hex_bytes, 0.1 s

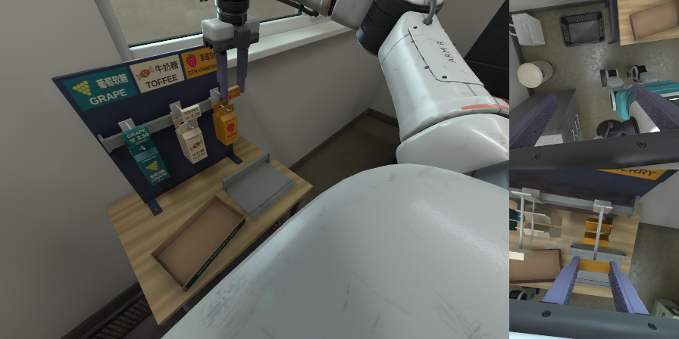R -63 243 537, -9 99 10, 73 0 68, 48. L -324 -6 -130, 0 100 0, 72 0 69, 128. Base. Head -44 47. Camera 619, 0 73 69, 100 0 0

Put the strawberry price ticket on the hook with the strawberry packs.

7F6803826800800800A3B800800800800800800000800800800800800
